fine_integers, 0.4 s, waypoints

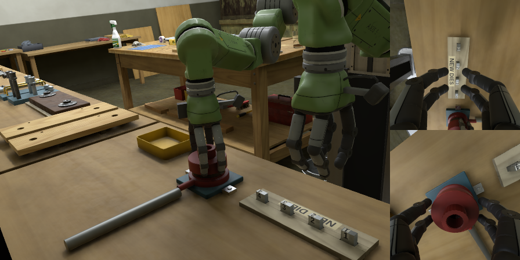R 526 -12 59, 0 0 -100, 41 91 0, 86, tips 19 -50 146, 18 51 147, -18 51 147, -18 -51 147. L 488 258 128, 0 0 -100, 100 7 0, 24, tips 18 20 147, 18 -20 147, -18 -20 147, -18 20 146. Base. Camera 927 588 389, -50 -80 -34, -82 56 -10
52615,-1225,5898,6577,30716,-38,8559,1850,-5047,14630,1842,5112,14677,-1842,5094,14652,-1842,-5097,14690,48783,25815,12766,21422,22955,23,2390,1842,2019,14664,1842,-1971,14655,-1842,-1970,14651,-1842,1972,14649,0,0,0

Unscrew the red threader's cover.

52613,-1251,5950,11757,29144,-39,5970,1850,-3758,14635,1842,4268,14676,-1842,4610,14651,-1842,-3768,14689,48796,25818,12757,21420,22954,19,2403,1842,1961,14714,1842,-1979,14694,-1842,-1966,14664,-1842,1967,14663,-10,2,-1
